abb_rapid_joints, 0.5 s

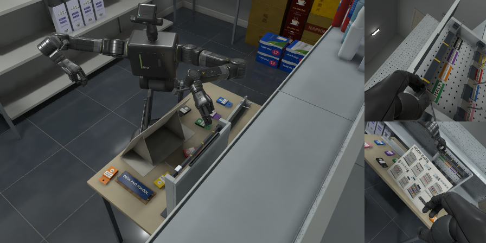R joints 139 72 -107 94 136 -85 -45, 409 -316 345, 2 8 -100, 27 96 8, 30, tips 15 37 124, 21 83 125, 0 83 126, -9 33 67, -19 34 61. L joints 109 62 -88 115 33 -88 61, 565 365 310, 39 43 -81, -84 -20 -50, 10, tips 18 -58 116, 22 -85 126, 4 -82 127, -10 -33 67, -20 -34 60. Torso joints 231. Base. Camera 1530 378 1279, -69 -9 -71, -13 99 0
T_ROB_R: MoveAbsJ [139.2,71.7,-106.7,94.2,136.4,-84.9,-45.0], vmax, fine, tool0;
T_ROB_R: g_MoveTo 30.4;
T_ROB_R: Set_thumb [15.3,37.2,124.3];
T_ROB_R: Set_index [21.2,82.7,125.4];
T_ROB_R: Set_middle [-0.1,82.6,126.0];
T_ROB_R: Set_ring [-8.7,32.6,67.2];
T_ROB_R: Set_little [-19.3,34.2,60.6];
T_ROB_L: MoveAbsJ [108.9,62.0,-88.0,115.0,32.6,-87.6,60.9], vmax, fine, tool0;
T_ROB_L: g_MoveTo 9.9;
T_ROB_L: Set_thumb [18.4,-58.3,116.4];
T_ROB_L: Set_index [21.9,-84.8,126.4];
T_ROB_L: Set_middle [3.7,-81.7,126.5];
T_ROB_L: Set_ring [-9.5,-32.6,67.1];
T_ROB_L: Set_little [-20.0,-34.1,60.2];
Set_torso [230.9];
Set_base [0.0,0.0,0.0];

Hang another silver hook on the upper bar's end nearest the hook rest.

T_ROB_R: Set_thumb [15.1,37.7,124.4];
T_ROB_R: Set_index [21.9,82.6,125.4];
T_ROB_R: Set_middle [-0.1,82.7,126.1];
T_ROB_R: Set_ring [-8.9,32.3,67.9];
T_ROB_R: Set_little [-18.6,34.3,60.4];
T_ROB_L: MoveAbsJ [110.5,46.4,-84.3,90.9,38.1,-99.2,67.7], vmax, fine, tool0;
T_ROB_L: g_MoveTo 0.0;
T_ROB_L: Set_thumb [20.1,-73.7,105.8];
T_ROB_L: Set_index [21.6,-74.5,126.2];
T_ROB_L: Set_middle [3.9,-75.5,125.6];
T_ROB_L: Set_ring [-9.8,-32.4,66.8];
T_ROB_L: Set_little [-19.5,-35.0,60.5];
